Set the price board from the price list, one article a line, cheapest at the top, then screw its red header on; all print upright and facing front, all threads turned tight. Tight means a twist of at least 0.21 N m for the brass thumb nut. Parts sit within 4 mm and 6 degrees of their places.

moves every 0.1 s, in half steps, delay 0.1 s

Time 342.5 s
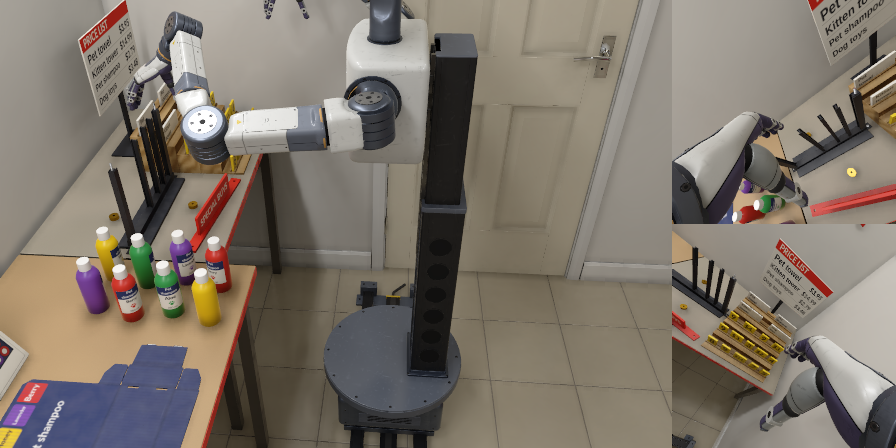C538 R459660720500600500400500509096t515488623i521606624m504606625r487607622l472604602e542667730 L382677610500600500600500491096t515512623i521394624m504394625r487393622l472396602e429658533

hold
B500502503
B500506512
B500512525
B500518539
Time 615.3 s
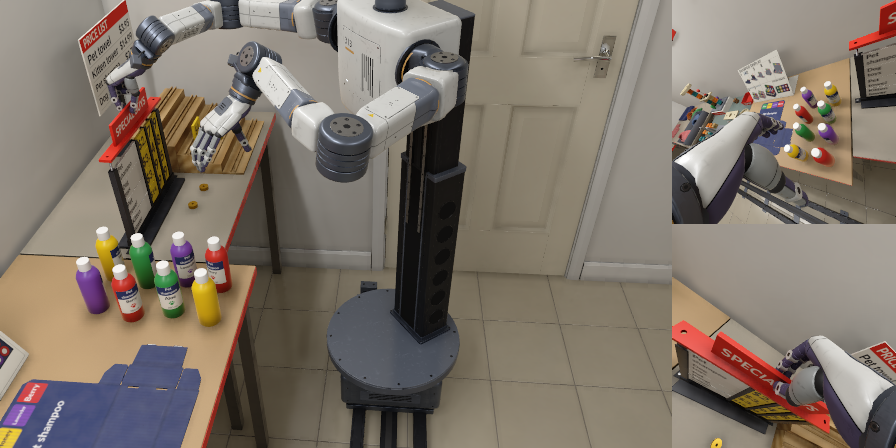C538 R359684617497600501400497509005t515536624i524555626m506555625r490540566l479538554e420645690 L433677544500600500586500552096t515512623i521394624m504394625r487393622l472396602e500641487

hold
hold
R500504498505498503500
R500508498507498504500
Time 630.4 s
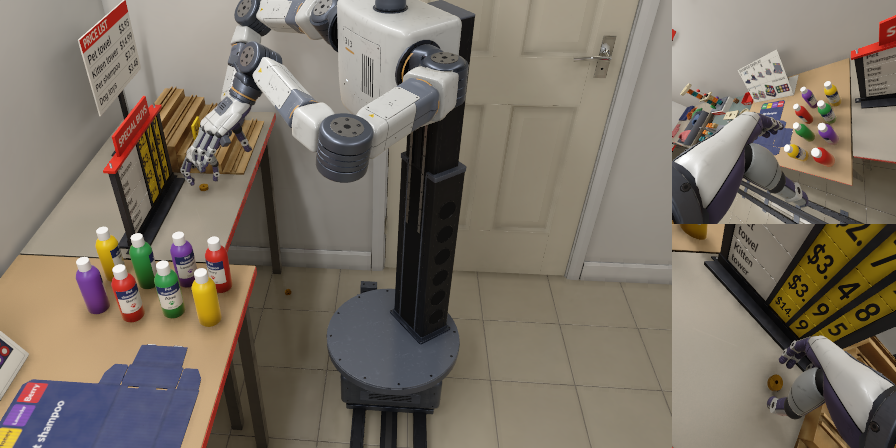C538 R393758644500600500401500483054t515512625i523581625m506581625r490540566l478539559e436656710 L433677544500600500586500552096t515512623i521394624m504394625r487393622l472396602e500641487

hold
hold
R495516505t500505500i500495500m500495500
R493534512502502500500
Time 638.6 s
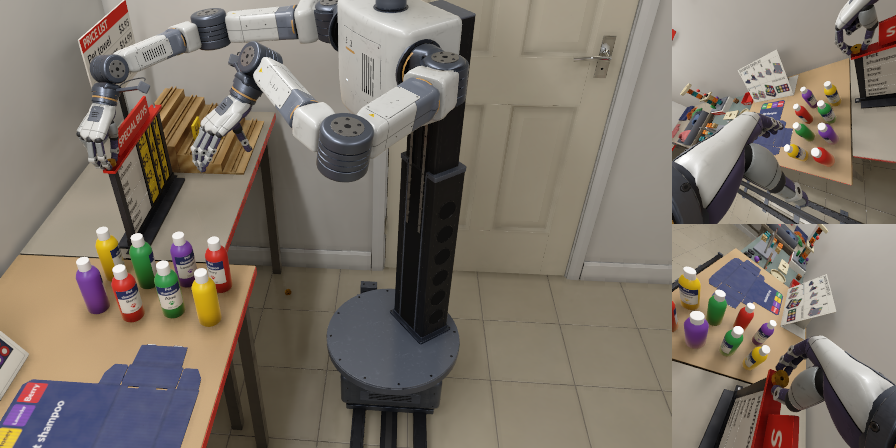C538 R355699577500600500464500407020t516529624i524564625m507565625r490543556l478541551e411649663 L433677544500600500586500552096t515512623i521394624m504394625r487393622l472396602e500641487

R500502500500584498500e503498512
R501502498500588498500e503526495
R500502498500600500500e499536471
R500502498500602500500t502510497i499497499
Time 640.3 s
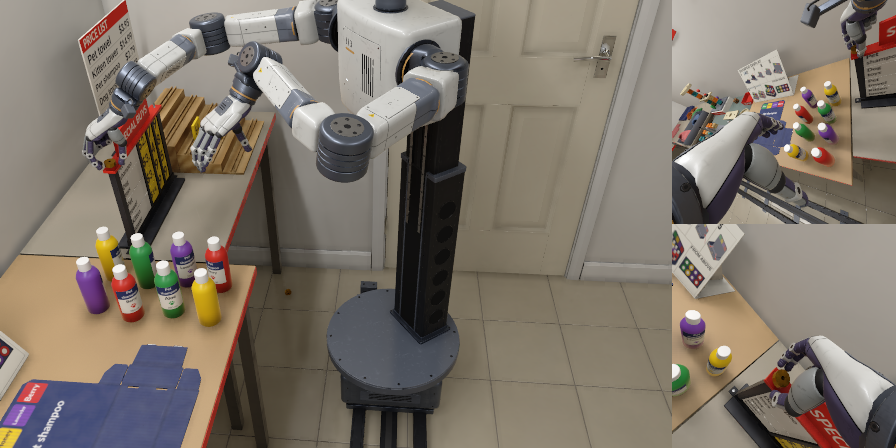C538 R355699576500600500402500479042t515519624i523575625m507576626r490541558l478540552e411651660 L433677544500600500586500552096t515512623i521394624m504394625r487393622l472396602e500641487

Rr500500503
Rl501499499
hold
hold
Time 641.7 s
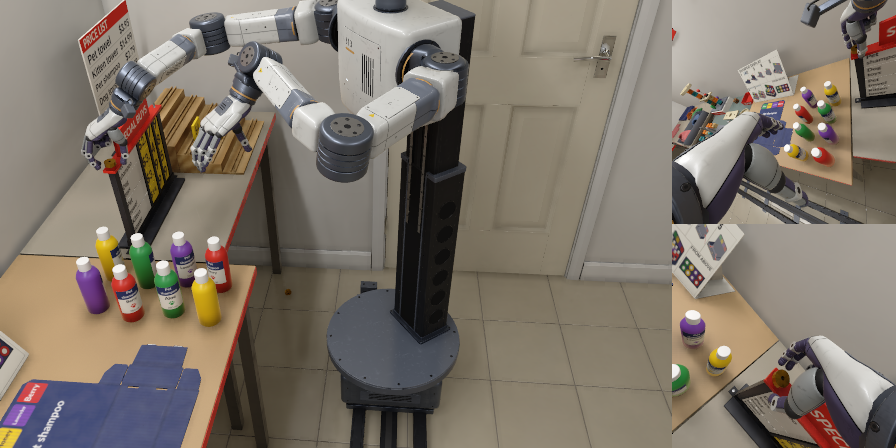C538 R354699577500600500402500478046t515516624i523577625m506577625r490540563l479538555e411651660 L433677544500600500586500552096t515512623i521394624m504394625r487393622l472396602e500641487

R453502518
R452500500
R457498484500500502500
R479498481
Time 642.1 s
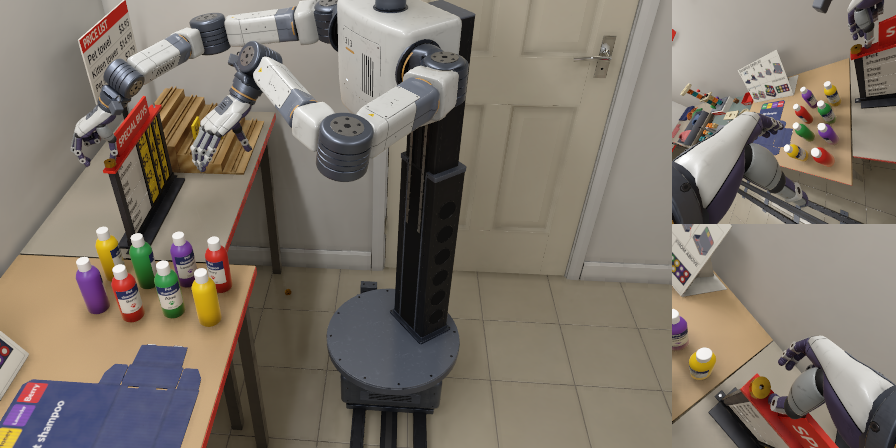C538 R345700581500600499402500479046t515516624i523577625m506577625r490540563l479538555e411651659 L433677544500600500586500552096t515512623i521394624m504394625r487393622l472396602e500641487

R498500484
R510500491
R511500495
R516500496500496500500
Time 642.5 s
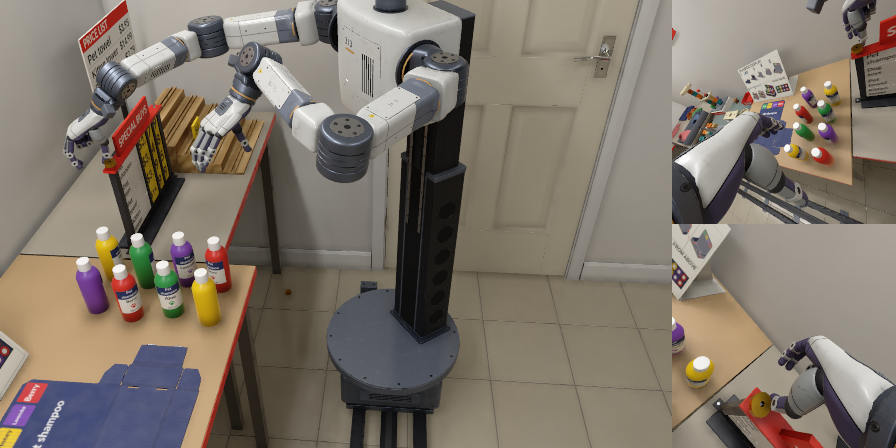C538 R343700578500600500402500479045t514517624i523577625m506577625r490540563l479538555e411651655 L433677544500600500586500552096t515512623i521394624m504394625r487393622l472396602e500641487

R522500497500494500500
R526500498500492500500
R526500496500490500500t502496501
R525500492500490500500
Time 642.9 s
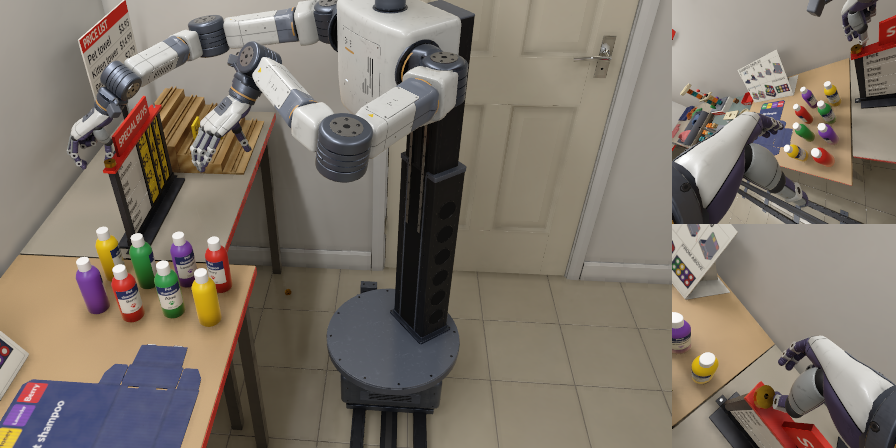C538 R346700578500600500403500475042t512520623i523577625m506577625r490540563l479538555e411652658 L433677544500600500586500552096t515512623i521394624m504394625r487393622l472396602e500641487

R523500484500490500500
R519500479500492498500
R515500476500492498500e497494488
R508500473500490500500
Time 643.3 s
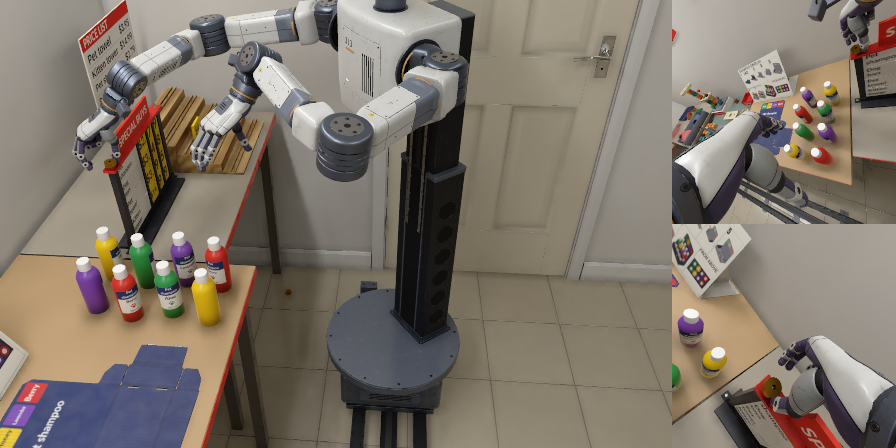C538 R350700577500600500405500469047t510515624i523577625m506577625r490540563l479538555e411652659 L433677544500600500586500552096t515512623i521394624m504394625r487393622l472396602e500641487

R501500473500490500500
R494500475500492500500
R488500478500492500500
R483500482498492500500
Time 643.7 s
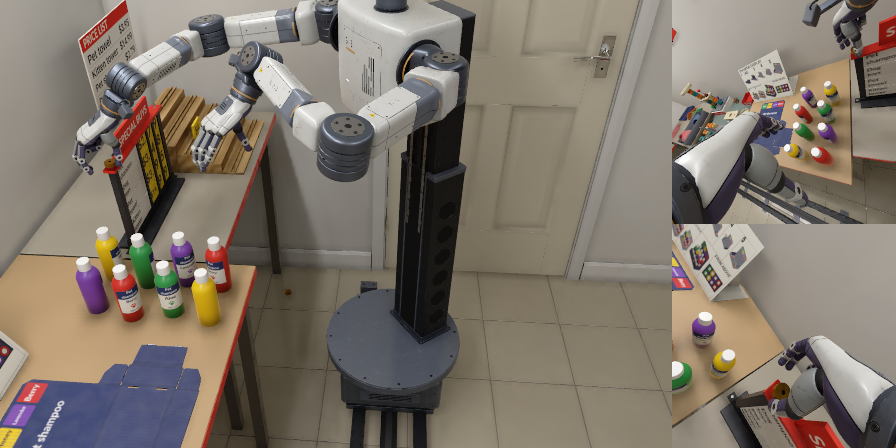C538 R351700572500600500407500463052t513510624i523577625m506577625r490540563l479538555e411651656 L433676544500600500586500552096t515512623i521394624m504394625r487393622l472396602e500641487

R479500489498490500500
R477502498500490500500
R478500503500492502500
R480500509500492502500
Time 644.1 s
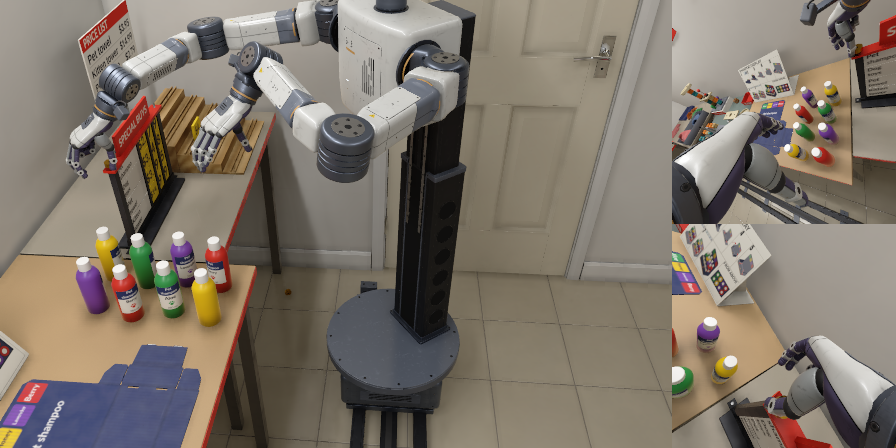C538 R348700569500600500410500457052t519510625i523577625m506577625r490540563l479538555e411652653 L433677543500600500586500552096t515512623i521394624m504394625r487393622l472396602e500641487

R479502516500492500500
R483502523500490500500
R488502528500490500500
R497504530502490500500
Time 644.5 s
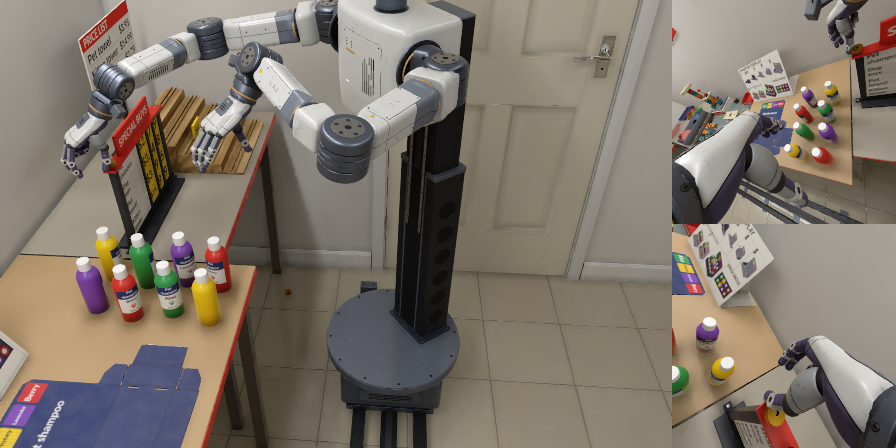C538 R345699569500600500412500452043t523519624i523577625m506577625r490540563l479538555e411652653 L433677543500600500586500552096t515512623i521394624m504394625r487393622l472396602e500641487

R503506530502490500500
R511506528502490500500
R518508522500490500500
R526506512500490500500
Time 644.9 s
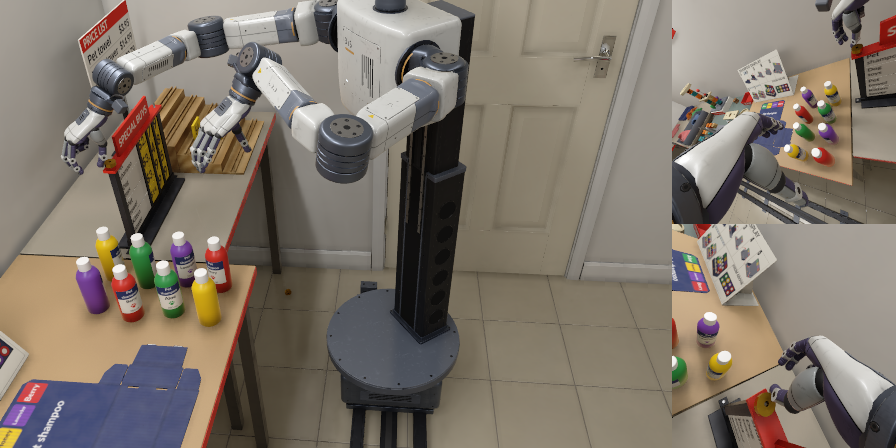C538 R345699574500600500415500447034t517529623i523577625m506577625r490540563l479538555e411652657 L433677543500600500586500552096t515512623i521394624m504394625r487393622l472396602e500641487

R528506503500490500500
R527504493500490500500
R524502488500490500500
R520500483500490500500
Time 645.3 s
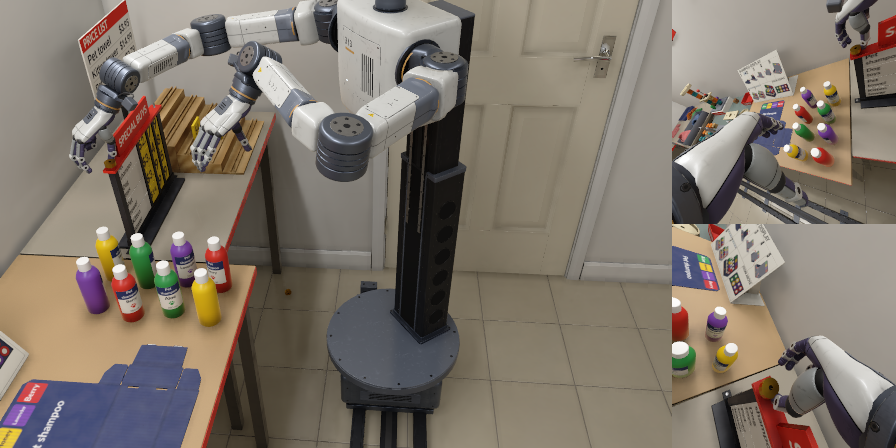C538 R349700576500600500419500442044t511518624i523577625m506577625r490540563l479538555e412652661 L433677544500600500586500552096t515512623i521394624m504394625r487393622l472396602e500641487

R517500477500490500500
R512500474500490500500
R505500472500492498500
R498500474500492500500
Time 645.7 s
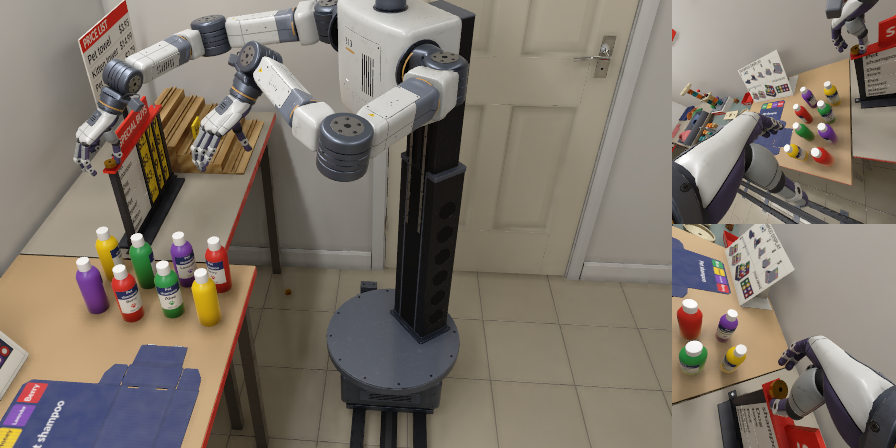C538 R352700573500600501423500436051t511511624i523577625m506577625r490540563l479538555e411653660 L433677544500600500586500552096t515512623i521394624m504394625r487393622l472396602e500641487

R492500475498492500500
R485500481498490500500
R481500488500490500500e497492478
R478500495500490500500
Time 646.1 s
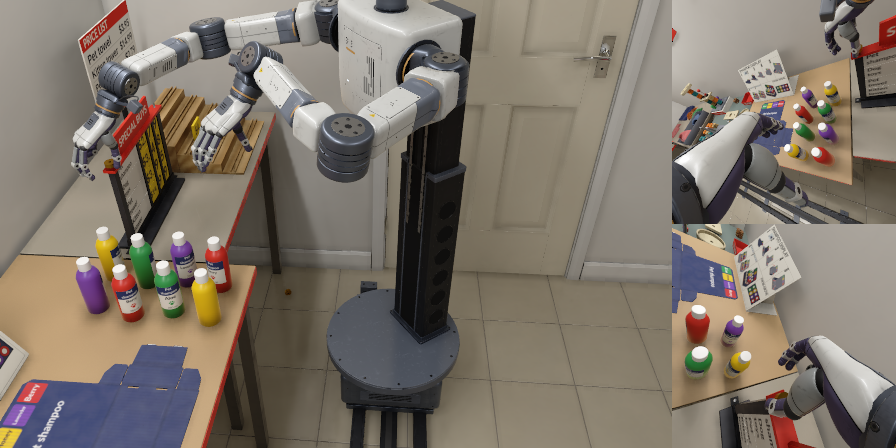C538 R352700568500600500427500432053t517509625i523577625m506577625r490540563l479538555e411653656 L433677544500600500586500552096t515512623i521394624m504394625r487393622l472396602e500641487

R476500502500492502500
R478502510500492500500
R479502516500490500500
R483504523500490500500
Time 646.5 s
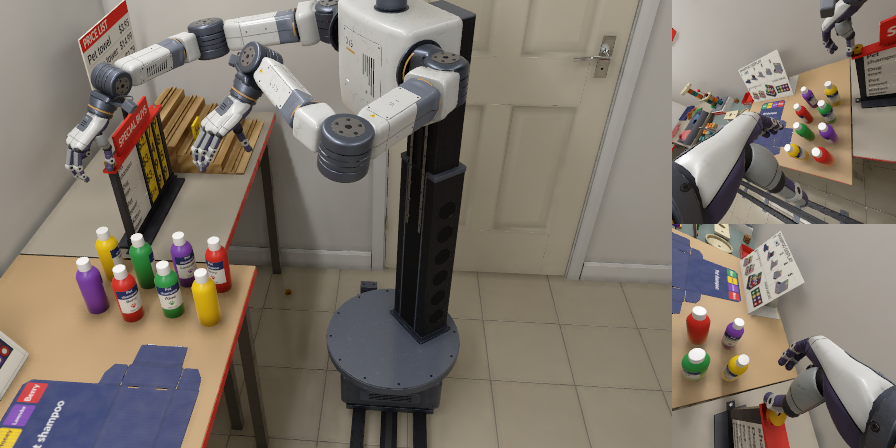C538 R349699567500600500431500428046t522516625i523577625m506577625r490540563l479538555e411652653 L434677543500600500586500552096t515512623i521394624m504394625r487393622l472396602e500641487

R488506528500490500500
R497506530502490500500
R503506528502490500500
R511508526500490500500
